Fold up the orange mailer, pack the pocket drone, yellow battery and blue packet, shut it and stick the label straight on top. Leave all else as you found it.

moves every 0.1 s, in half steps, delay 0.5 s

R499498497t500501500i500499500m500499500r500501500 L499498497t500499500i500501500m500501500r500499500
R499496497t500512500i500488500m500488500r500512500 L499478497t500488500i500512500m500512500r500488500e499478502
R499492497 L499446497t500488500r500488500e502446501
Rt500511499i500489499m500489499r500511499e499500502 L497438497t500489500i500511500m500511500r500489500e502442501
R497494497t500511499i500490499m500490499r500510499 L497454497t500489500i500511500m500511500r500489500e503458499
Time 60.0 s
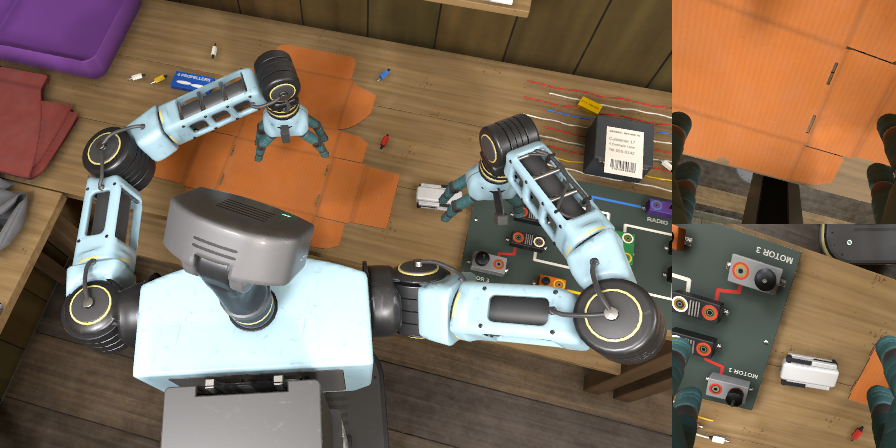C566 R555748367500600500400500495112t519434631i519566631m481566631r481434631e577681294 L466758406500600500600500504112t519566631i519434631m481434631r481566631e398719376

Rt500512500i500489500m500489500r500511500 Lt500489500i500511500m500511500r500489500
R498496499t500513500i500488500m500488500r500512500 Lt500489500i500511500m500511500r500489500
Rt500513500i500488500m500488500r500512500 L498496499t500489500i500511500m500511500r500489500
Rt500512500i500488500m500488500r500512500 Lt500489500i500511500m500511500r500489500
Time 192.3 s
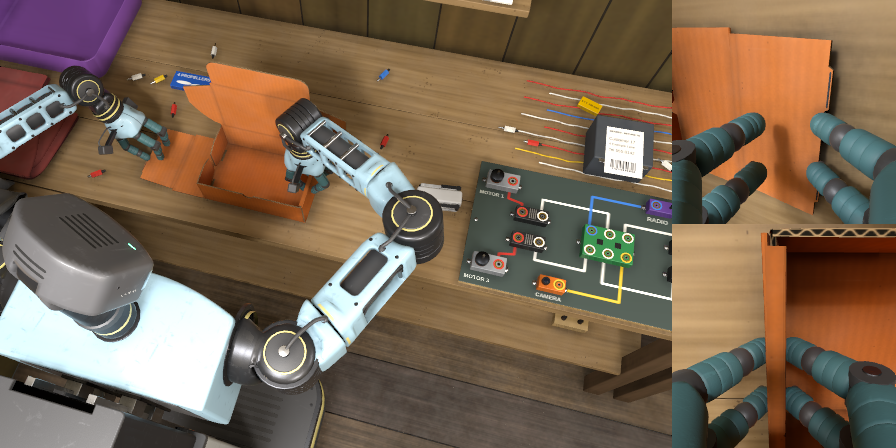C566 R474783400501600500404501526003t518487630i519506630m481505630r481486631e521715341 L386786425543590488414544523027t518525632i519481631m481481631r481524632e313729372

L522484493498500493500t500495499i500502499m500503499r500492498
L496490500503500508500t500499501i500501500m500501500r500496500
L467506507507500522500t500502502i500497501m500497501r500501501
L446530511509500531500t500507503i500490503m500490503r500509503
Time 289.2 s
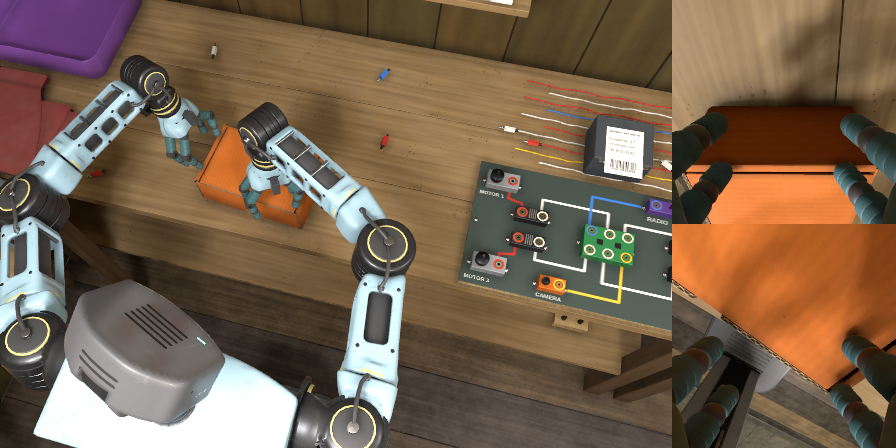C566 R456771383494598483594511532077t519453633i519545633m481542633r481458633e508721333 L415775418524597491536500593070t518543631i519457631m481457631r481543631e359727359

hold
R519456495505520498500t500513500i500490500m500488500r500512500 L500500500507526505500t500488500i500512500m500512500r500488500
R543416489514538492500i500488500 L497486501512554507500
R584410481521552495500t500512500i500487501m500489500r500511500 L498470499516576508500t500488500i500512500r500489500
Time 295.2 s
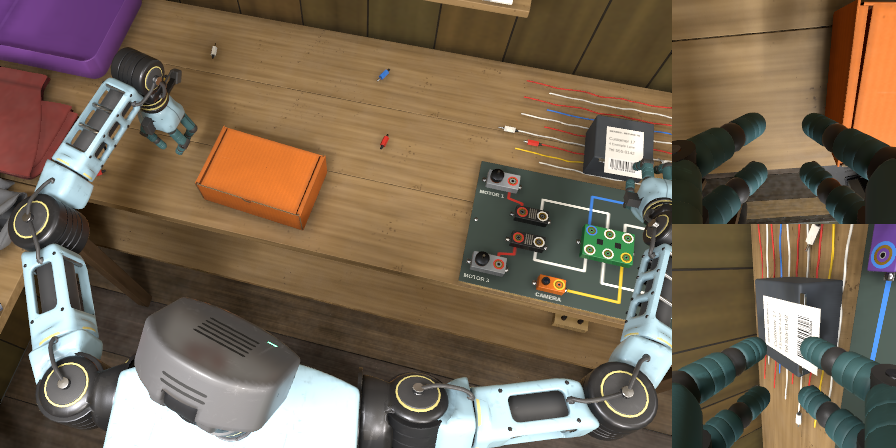C566 R636758385520557580486582444020t519482631i519518631m481517631r481483631e585718276 L405762414500600500594500465022t518519631i519481631m481481631r481519631e374717344

hold
hold
R493534508507500498500
R485570518514500497500
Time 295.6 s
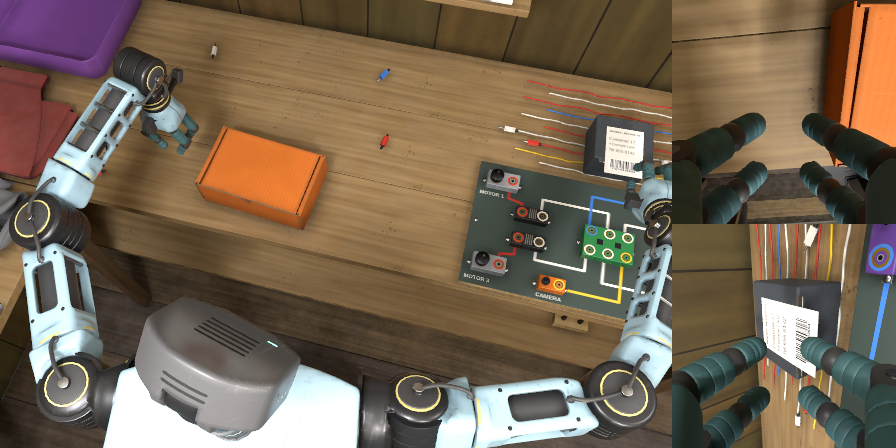C566 R637759385520557579486582444020t519482631i519518631m481517631r481483631e585719276 L406762414500600500594500465022t518519631i519481631m481481631r481519631e375716344

R485592528517500496500
R491590535517502496500
R499566542512502496500
R505542547508502497500
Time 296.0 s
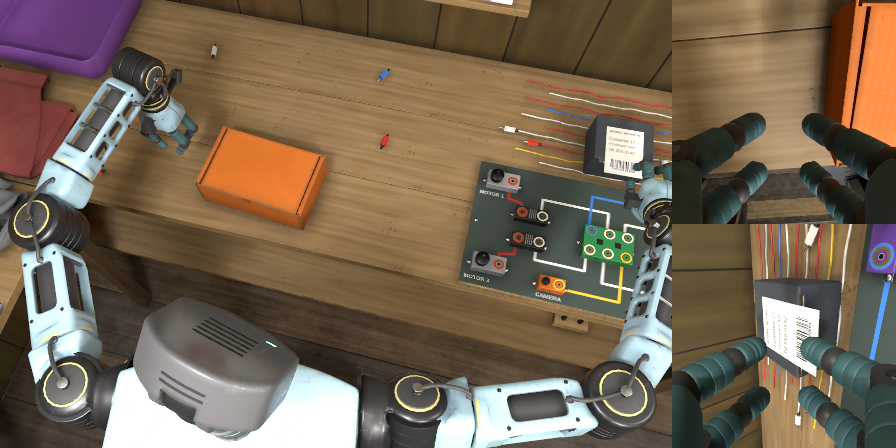C566 R637759385520557580486582444020t519482631i519518631m481517631r481483631e585719276 L405762414500600500594500465022t518519631i519481631m481481631r481519631e375716344

R507518548
R509506544503500499500
R506498530
hold
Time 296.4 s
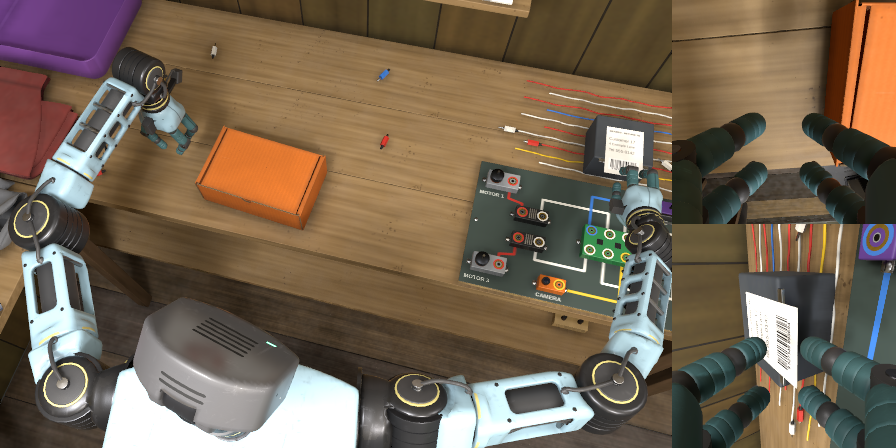C566 R635771389520550584488586451020t519482631i519518631m481517631r481482631e584724280 L405762414500600500594500465022t518519631i519481631m481481631r481519631e375716344

hold
hold
hold
hold
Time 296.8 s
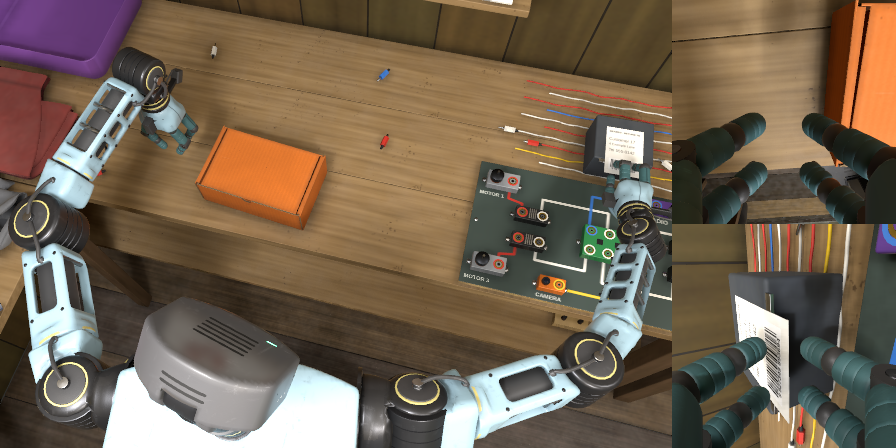C566 R637777398521547586488588454020t519482631i519518631m481517631r481482631e580732292 L405762414500600500594500465022t518519631i519481631m481481631r481519631e375716344

hold
hold
hold
R498496495
hold
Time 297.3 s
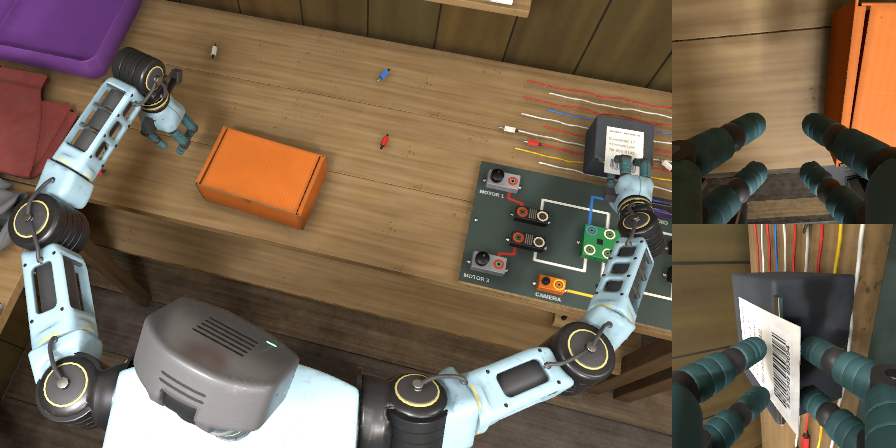C566 R637777399521547586488588455020t519482631i519518631m481517631r481482631e579732293 L405762414500600500594500465022t518519631i519481631m481481631r481519631e375716344

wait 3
Rt500505500i500495500m500495500r500505500
hold
Rt500505500m500495500r500505500
Rt500505500i500495500m500495500r500505500
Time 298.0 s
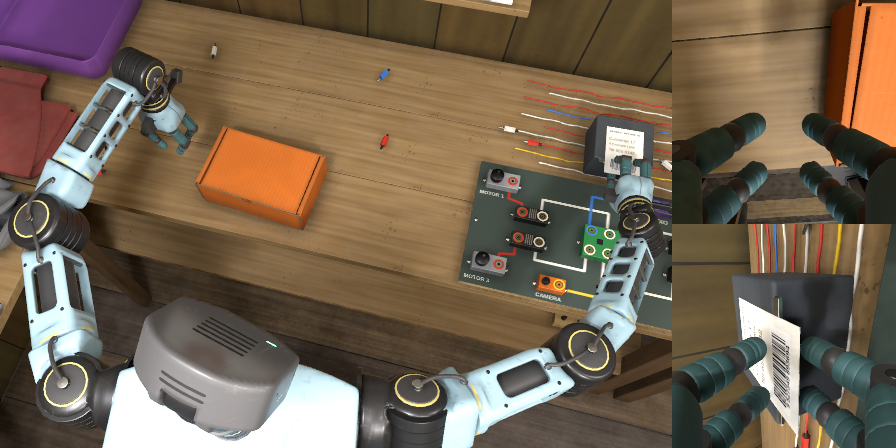C566 R637777399521547586488588455020t519482631i519518631m481517631r481482631e580732293 L405762414500600500594500465022t518519631i519481631m481481631r481519631e375716344

Rt500505500i500495500m500495500r500505500
Rt500505500m500495500r500505500
Rt500505500i500495500m500495500r500505500
Rt500505500i500495500m500495500r500505500
R497484497t500500499i500495500m500500499r500500499
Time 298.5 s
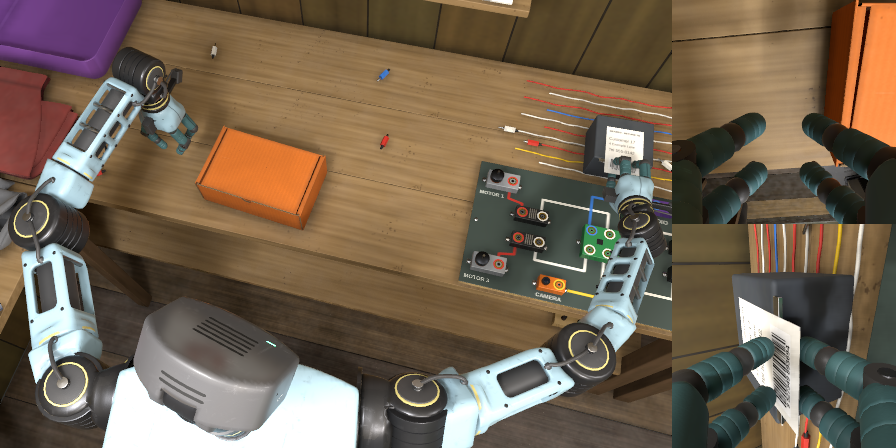C566 R637777399521547586488588455009t519488631i519513631m481512631r481488631e580732293 L405762414500600500594500465022t518519631i519481631m481481631r481519631e375716344

R496460494t500503498i500496498m500495497r500505497
R494426489497500501500t500506497i500492495m500490495r500510495
R492392482496500500500t500509496i500489494m500487494r500513494
R470384478496500500500
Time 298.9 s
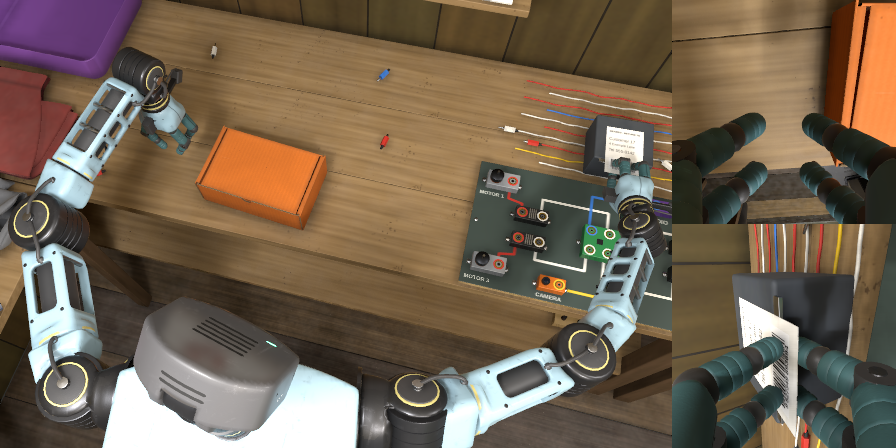C566 R637777399521547586488588455000t519492631i519509631m481508632r481492631e580732293 L405762414500600500594500465022t518519631i519481631m481481631r481519631e375716344

R436398477496502500500
R399432485
R372462492
R358484497499502502500
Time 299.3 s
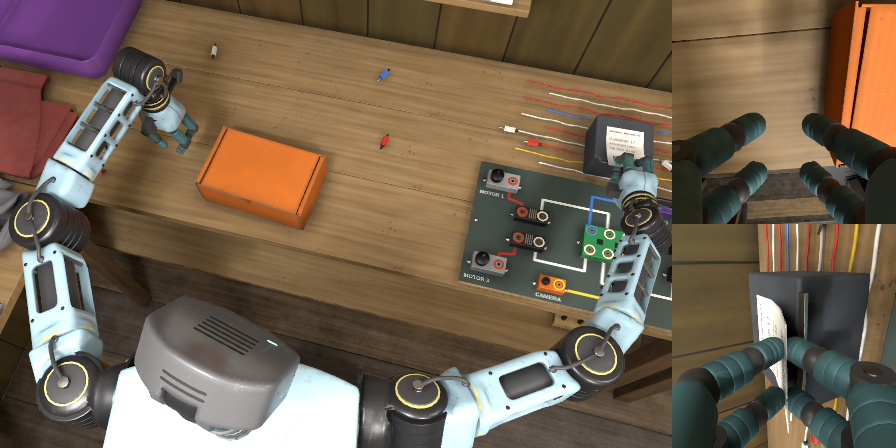C566 R637770399521548585488588454000t519494630i519507631m481506631r481494630e581729290 L406762414500600500594500465022t518519631i519481631m481481631r481519631e375716344

R349492498
R346496499
R346496499502500501500
R349496498502502501500
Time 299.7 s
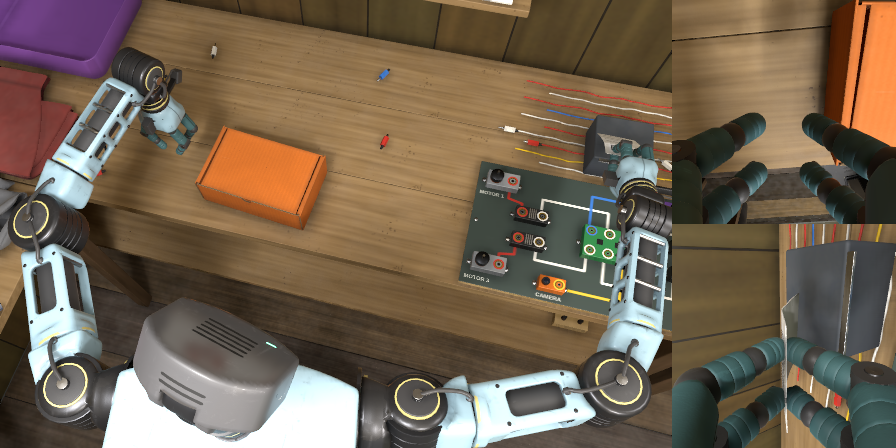C566 R624754396522550584488587452000t519495630i519507630m481506631r481495630e585718278 L405762414500600500594500465022t518519631i519481631m481481631r481519631e375716344

R351496498
R351498498500502500500
R351498498
R351498498500502500500
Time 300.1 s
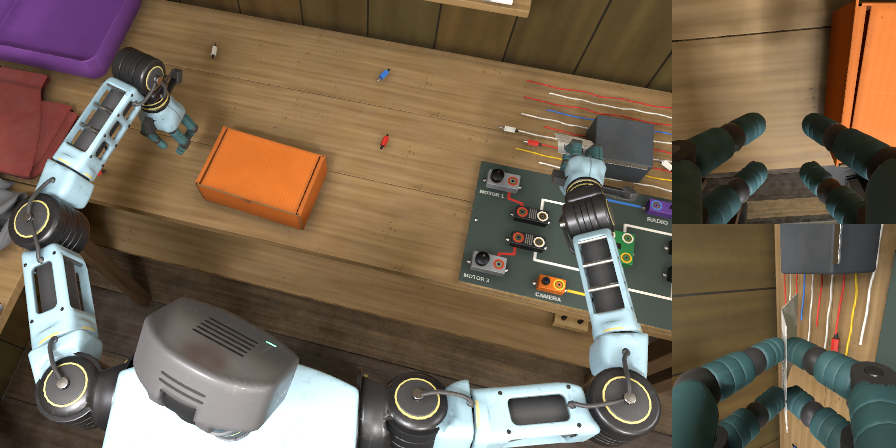C566 R602753395523550583487586452000t519495630i519507630m481506631r481495630e585717273 L405762414500600500594500465022t518519631i519481631m481481631r481519631e375716344

R351496498e489520568
R351496496
R351496496500502500500
R351498496
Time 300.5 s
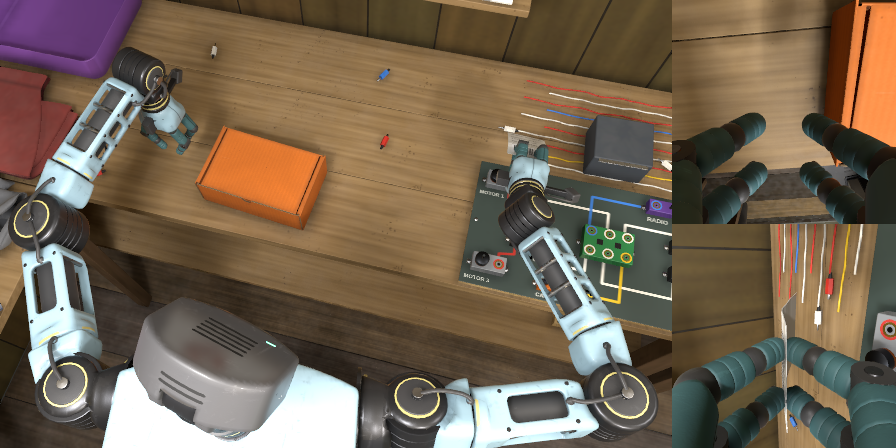C566 R578753395524550583486587452000t519495630i519507630m481506631r481495630e585718275 L405762414500600500594500465022t518519631i519481631m481481631r481519631e375716344

R353498497500502500500t500506497i500488494r500510495
R353498497500502500500
R353498497e429530612
R353496497500502500500e416526611
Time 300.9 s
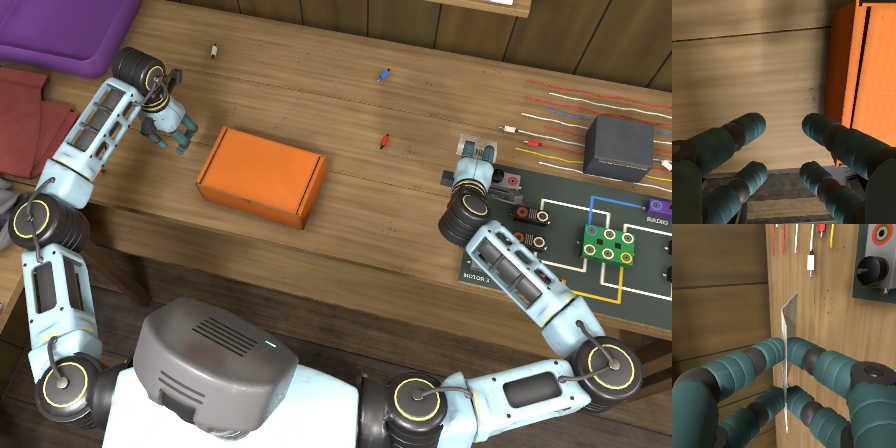C566 R553753395525550583485587452000t519495630i519507630m481506631r481495630e584721285 L405762414500600500594500465022t518519631i519481631m481481631r481519631e375716344

R353496497500502500500e407518608
R351496496e398498604
R351498496500502500500e388472601
R351496496502502501500e381450593
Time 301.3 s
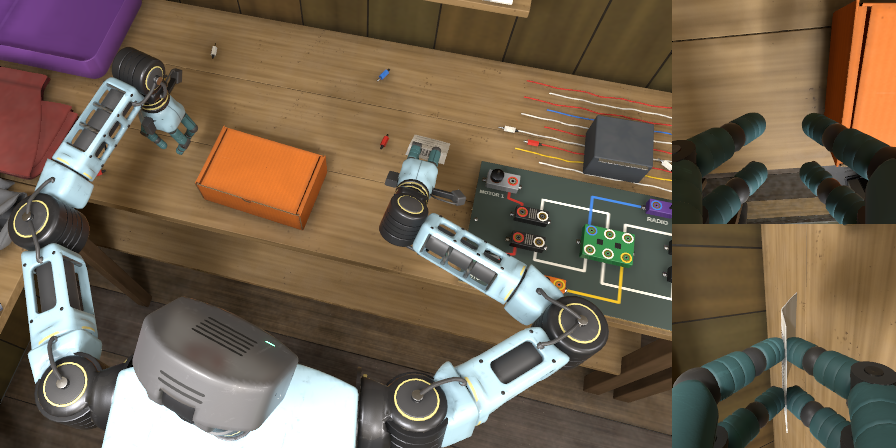C566 R529753395527550582485587452000t519495630i519506630m481506631r481494630e577727302 L405762414500600500594500465022t518519631i519481631m481481631r481519631e375716344

R354496495e372438582
R356496496500502500500e365432568
R356496496500502500500e357430554
R356498496e351430537 Le505498504
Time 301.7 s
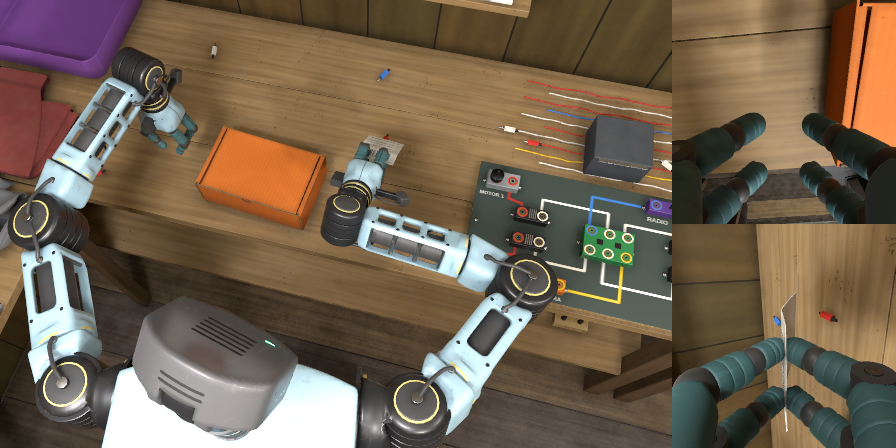C566 R502753396528550582484586452000t519495630i519506630m481506631r481494630e558729324 L405762414500600500594500465022t518519631i519481631m481481631r481519631e375716344

R356496496500502500500e345430519
R356496496e340440503
R356496496e345468490
R380496495499500502500e373490483
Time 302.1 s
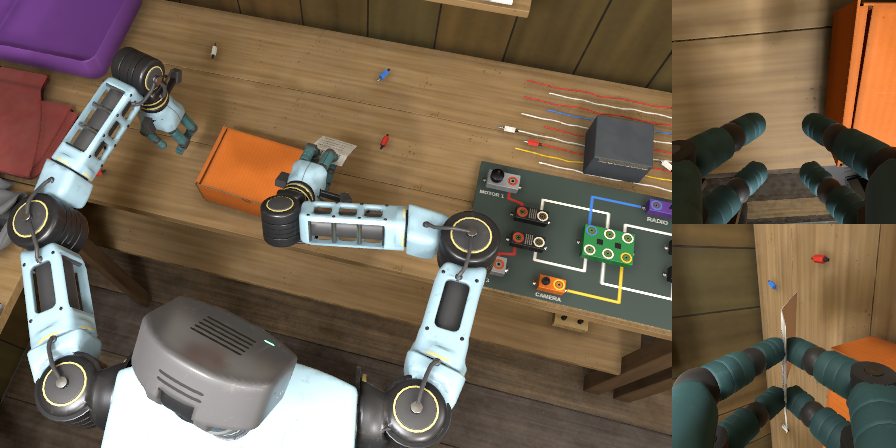C566 R480753396529550582483587453000t519495630i519506630m481506631r481494630e542721334 L405762414500600500594500465022t518519631i519481631m481481631r481519631e374716344

R426498493e428504487
hold
R493500497
hold
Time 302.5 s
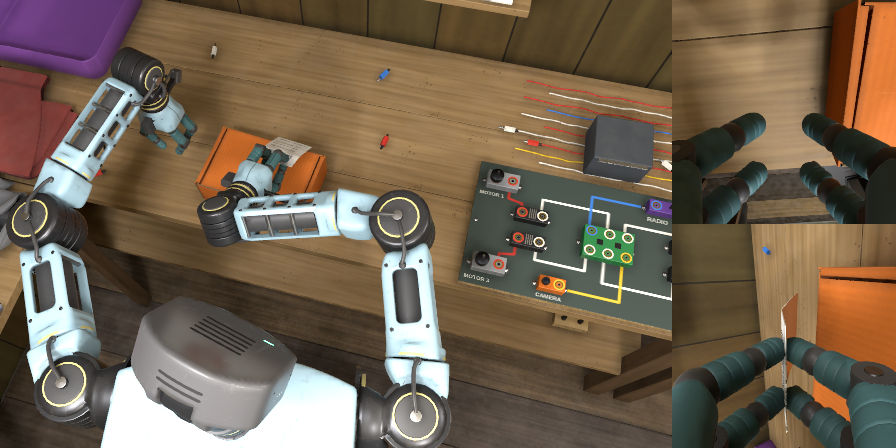C566 R456752396531549581483587454000t519495630i519506630m481506631r481494630e516709339 L405762414500600500594500465022t518519631i519481631m481481631r481519631e374716344

hold
R501514496 L529500498
R505528493 L560502500
R507540492500498500500t500506498m500487494r500510496 L585504501
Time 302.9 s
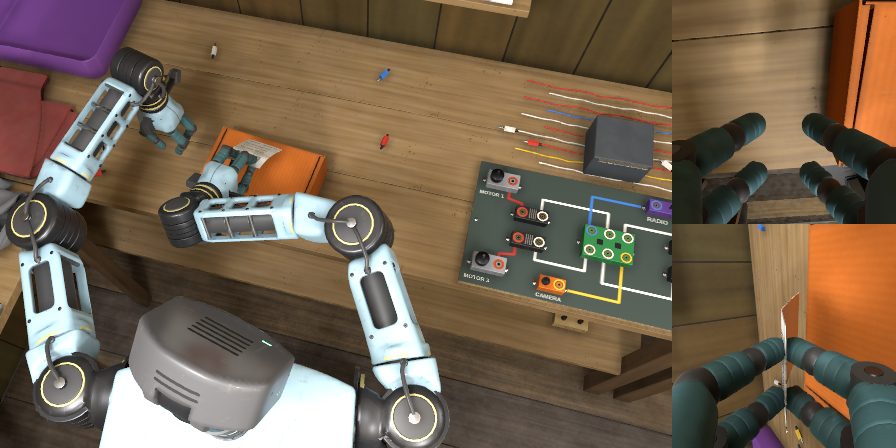C566 R444752395531550581482587453000t519495630i519506630m481506631r481494630e500708337 L405762414500600500594500465022t518519631i519481631m481481631r481519631e375716344

R509542493 L594506502
R507540494502498501500 L594506502
R503540493 L594506502
R500538494504500500500 L592506501
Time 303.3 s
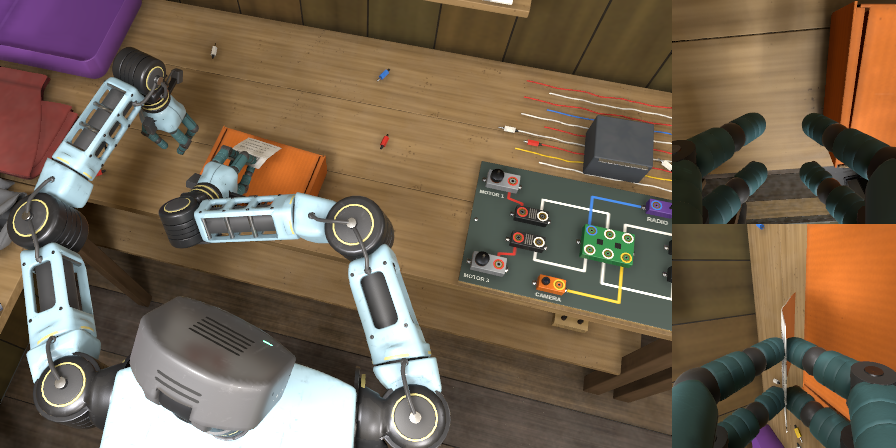C566 R443753395531550581483587453000t519495630i519506630m481506631r481494630e500709337 L407762414500600500594500465022t518519631i519481631m481481631r481519631e375716345

R500536496 L592506499
R500536496504500500500 L590510490
R501534496 L587514480
R501524496503500499500 L585518475
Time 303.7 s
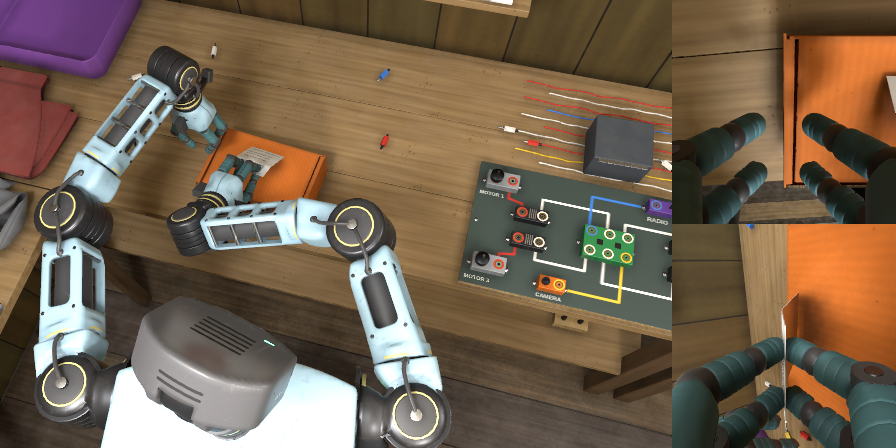C566 R444761394530550582483587453000t519494630i519506630m481506631r481494630e500713337 L424763415500600500594500465022t518519631i519481631m481481631r481519631e388716348

R501514496 L579522473
L561530476
L541538483
L519534490
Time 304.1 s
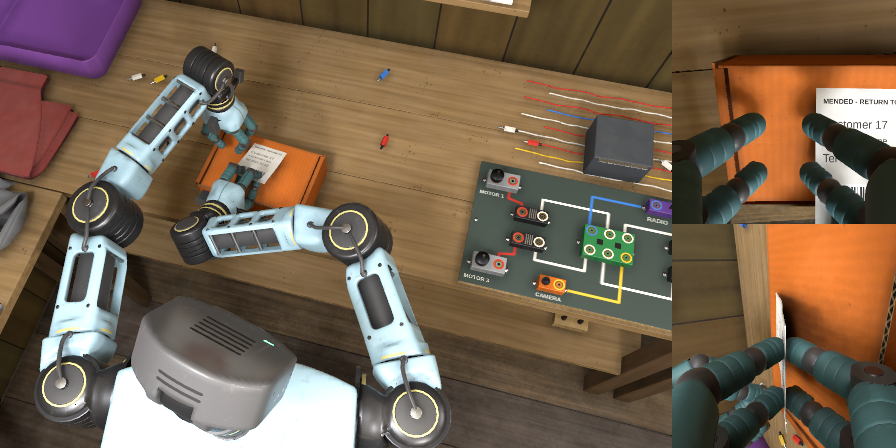C566 R444767394530548583483588455000t519494630i519506630m481506631r481494630e499715337 L437765415500600500594500465022t518519631i519481631m481481631r481519631e397716349

L508528495
L501518496
L501514498r500501500
L499512497
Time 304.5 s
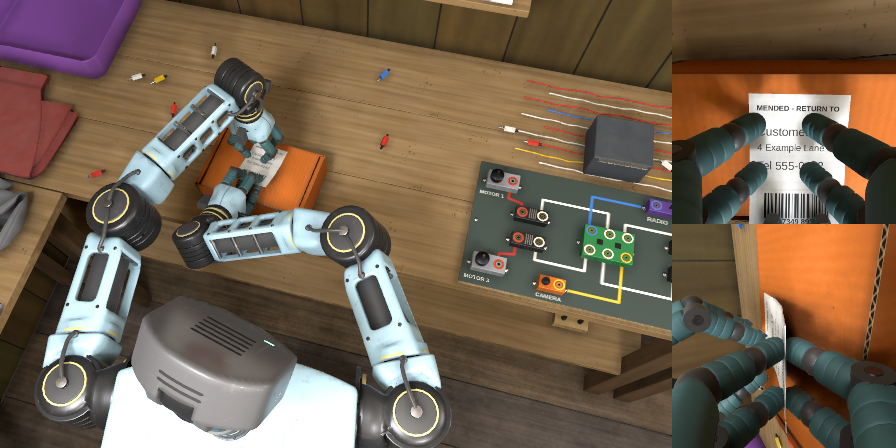C566 R444769394531547583484588456000t519494630i519506630m481506631r481494630e498717337 L449769411500600500594500465022t518519631i519481631m481481631r481519631e405717349

hold
Lr500502501
Lm500500501
L499510497503498499500r500503501
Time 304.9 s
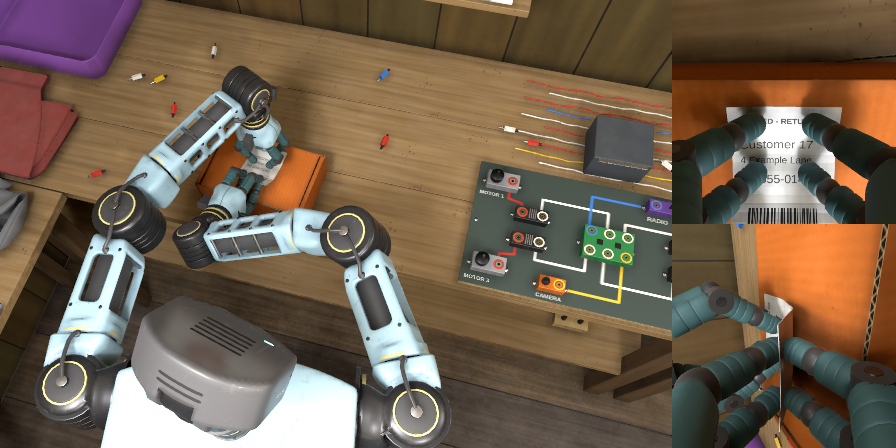C566 R444770394531547583484588456000t519494631i519506630m481506631r481494631e498717337 L451773411500600500594500465022t518519631i519481631m481481631r481518631e406719348

hold
hold
L501510498
Rt500503498i500494497m500493497r500506497 Lr500503502
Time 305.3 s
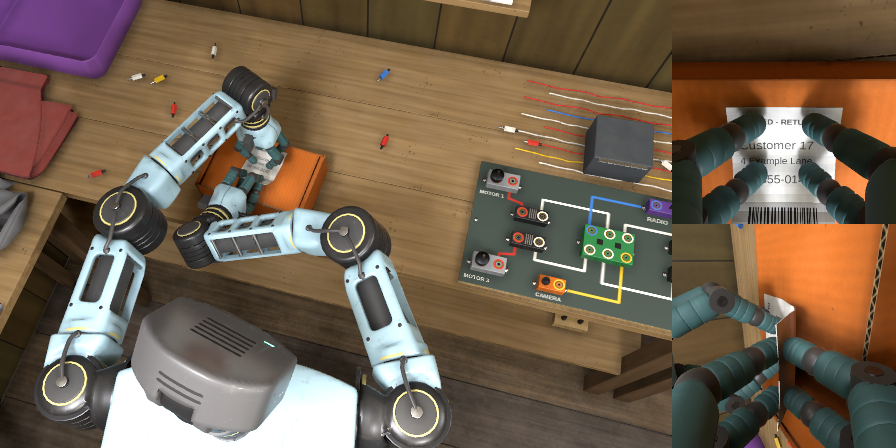C566 R444770394531547583484588456000t519494631i519506630m481506631r481494631e498717337 L451773411500600499594500465022t518519631i519481631m481481630r481518630e407720348

Rt500500499i500499500m500500499r500500499 Lm500499502
Rt500498500i500502500m500502500r500498500
Rt500496500i500504500m500504500r500496500 Lr500504502
Rt500492500i500507499m500506499r500492500
Ri500507499m500504498r500493500 Lt500501500
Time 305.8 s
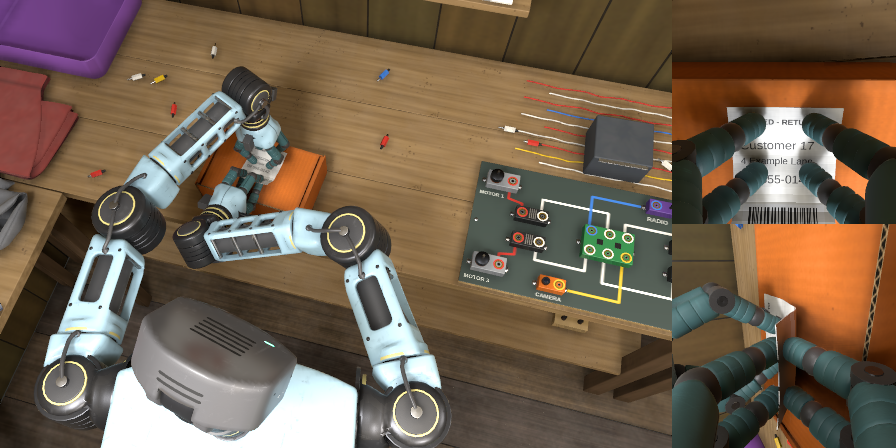C566 R444770394531547583484588456000t519494631i519506630m481506631r481494631e498717337 L450773411500600500594500466022t518519631i519481631m481481630r481518630e406720348

Ri500505500m500502498
Ri500503500
Rm500498498 Lr500502500
Rm500496498
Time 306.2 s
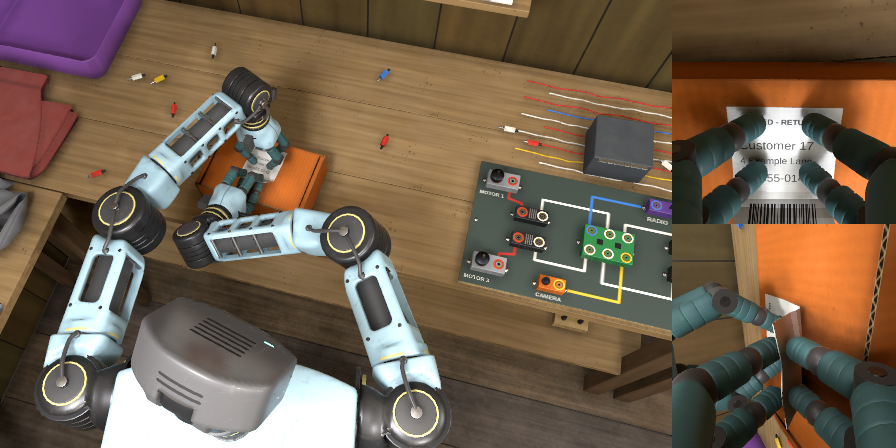C566 R444769394531547583484588456002t519491631i519510631m481512632r481492631e498717337 L451773411500600500594500466022t519519631i519481631m481481631r481519631e406720348

Ri500500501 Lm500500499
Rm500495498
Ri500499500 Lr500501500
Ri500499500m500494499 Lt500502501i500500501
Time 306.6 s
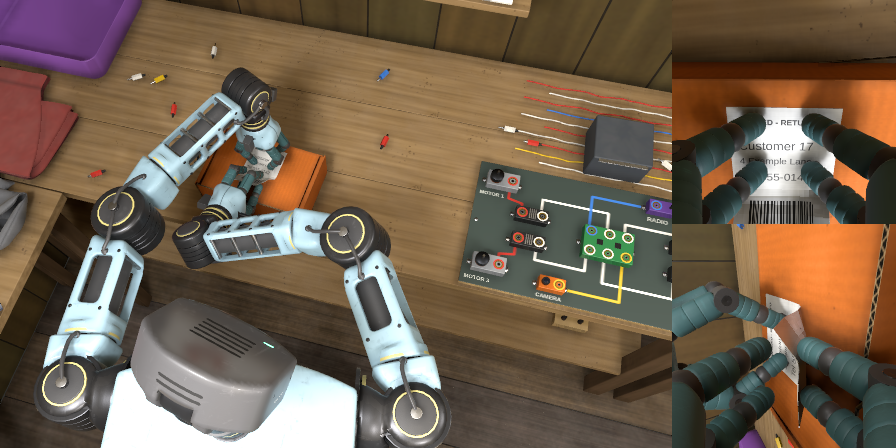C566 R444769394531547583484588456016t519485631i519517631m481519631r481485631e498717337 L451773411500600500594500466022t518519631i519481631m481481632r481520632e406720348

R500498496i500498500m500494499
R498498489m500494499 Lr500500499
R495498479 Li500500501
R491498469m500494498 Lt501502501r500499500
